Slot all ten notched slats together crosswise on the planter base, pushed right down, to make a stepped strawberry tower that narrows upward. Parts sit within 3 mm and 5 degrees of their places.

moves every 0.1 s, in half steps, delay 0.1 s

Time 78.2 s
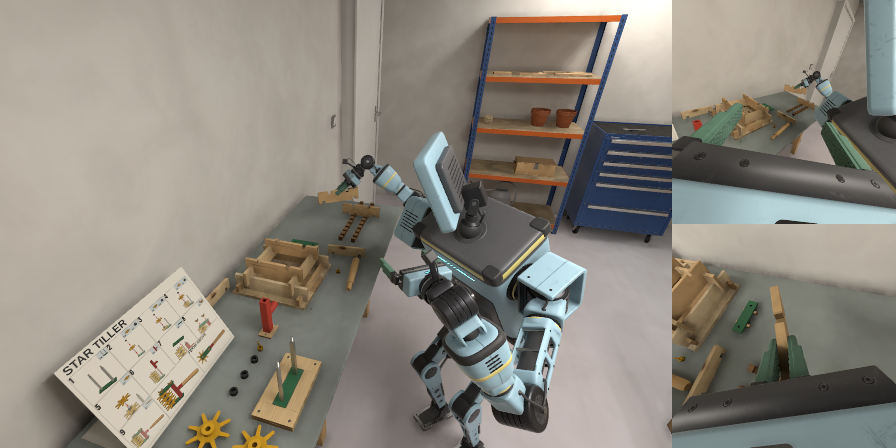C529 R491685660430567478471501596012e586687641 L539631445466507594594503534110e601691383

R441482407500476500500
R439484406500476500500
R439486406500476500500
R439488406500476500500
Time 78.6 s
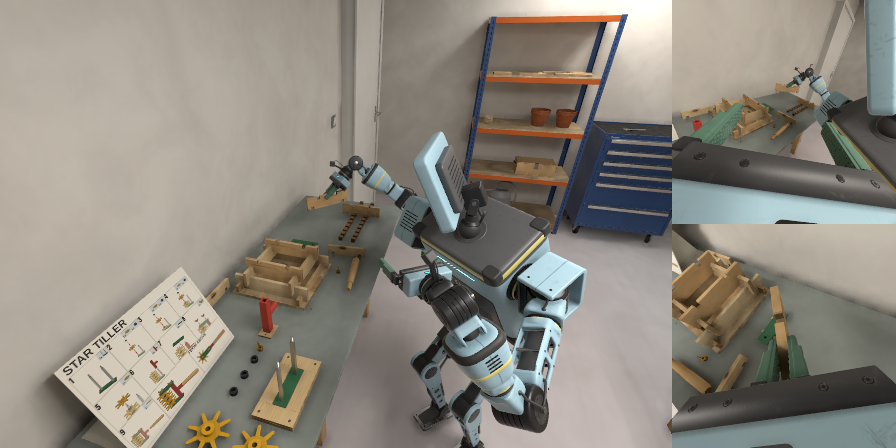C529 R478681639435568465453501588012e575684641 L539631445466507594594503534110e601691383

R441490407500476500500
R441490407498474501500
R441490407498474501500
R442492406498476501500
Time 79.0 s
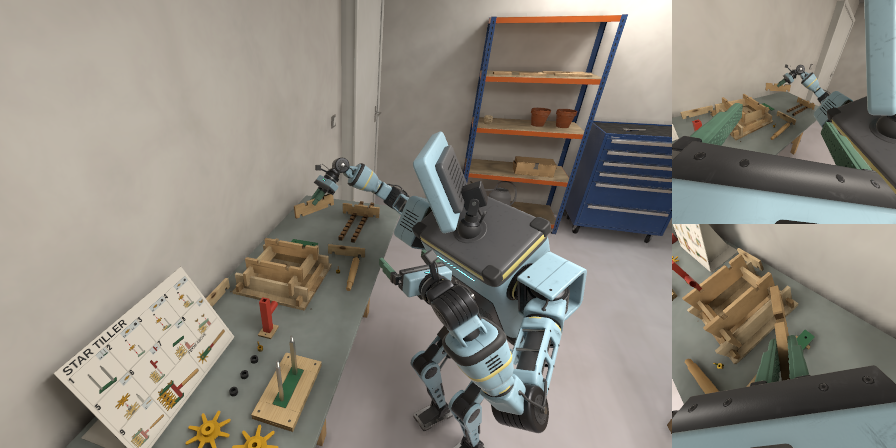C529 R463678616444567452435501576012e560679640 L539631445466507594594503534110e601691383

R441494404500476503500
R441496407500476503500
R441496407498476501500
R442498406498476501500
